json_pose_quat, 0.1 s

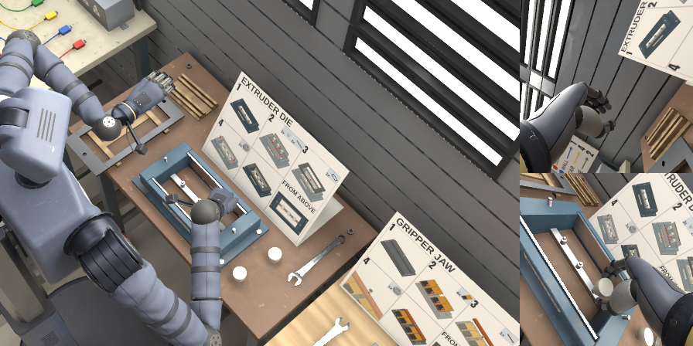R 427 -111 921, -1 -1 -100, 88 47 -1, 41, tips 15 19 124, 24 75 126, 6 75 125, -9 40 57, -22 40 53. L 519 234 1052, 71 41 -57, -69 26 -67, 20, tips 15 -29 124, 21 -64 125, 4 -64 125, -12 -65 121, -28 -66 109. Base. Camera -118 -780 2677, 36 34 -87, 76 -65 6
{"right": {"position": [0.427, -0.111, 0.921], "rotation": [0.001, 0.514, 0.858, -0.008], "gripper": 0.041, "thumb": [0.015, 0.019, 0.124], "index": [0.024, 0.075, 0.126], "middle": [0.006, 0.075, 0.125], "ring": [-0.009, 0.040, 0.057], "little": [-0.022, 0.040, 0.053]}, "left": {"position": [0.519, 0.234, 1.052], "rotation": [0.450, -0.598, 0.655, -0.100], "gripper": 0.020, "thumb": [0.015, -0.029, 0.124], "index": [0.021, -0.064, 0.125], "middle": [0.004, -0.064, 0.125], "ring": [-0.012, -0.065, 0.121], "little": [-0.028, -0.066, 0.109]}, "base": [0.000, 0.000, 0.000]}

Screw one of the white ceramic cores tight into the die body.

{"right": {"position": [0.428, -0.111, 0.921], "rotation": [-0.002, 0.289, 0.957, -0.005], "middle": [0.006, 0.074, 0.125], "ring": [-0.010, 0.040, 0.063], "little": [-0.021, 0.038, 0.057]}, "left": {"position": [0.520, 0.235, 1.051]}, "base": [0.000, 0.000, 0.001]}
